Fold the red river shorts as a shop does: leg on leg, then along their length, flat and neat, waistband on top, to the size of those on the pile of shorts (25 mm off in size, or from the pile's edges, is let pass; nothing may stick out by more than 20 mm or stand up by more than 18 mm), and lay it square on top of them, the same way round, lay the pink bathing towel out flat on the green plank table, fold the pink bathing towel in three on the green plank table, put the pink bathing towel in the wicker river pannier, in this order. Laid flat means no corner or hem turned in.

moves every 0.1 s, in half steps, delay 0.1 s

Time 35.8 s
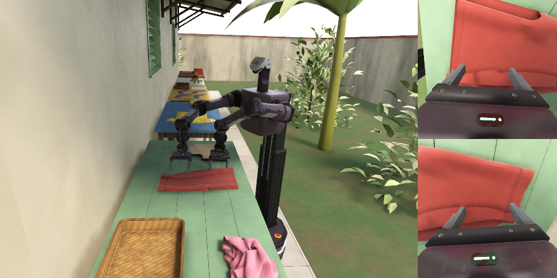C520 R462687608493598484405488472100e489605689 L522688621500600500403500474100e560575574

R517520493499528485500 L488520486500526500500e490504511
R512522495497524489500 L494524492500522500500
R506528500499516491500 L497528495500516500500
R503536503499510496500 L501534498500508500500
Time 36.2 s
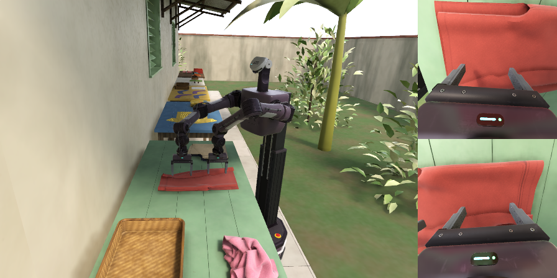C520 R465693606500599483400499492100e491609685 L519694618500600500400500492100e558576575

R504540501 L502536501
R502534501 L504530501
R502520501 L502520501
R503510503 L502510501
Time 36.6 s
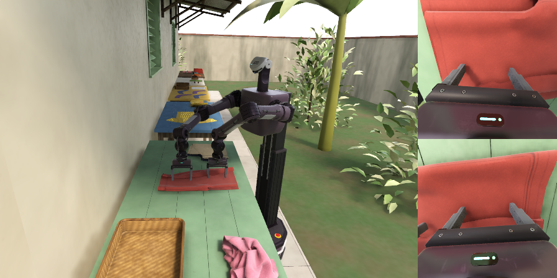C520 R464701606501599483400500495100e493613683 L519701618500600500400500494100e556581576

hold
hold
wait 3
R503496503 L501498503
hold
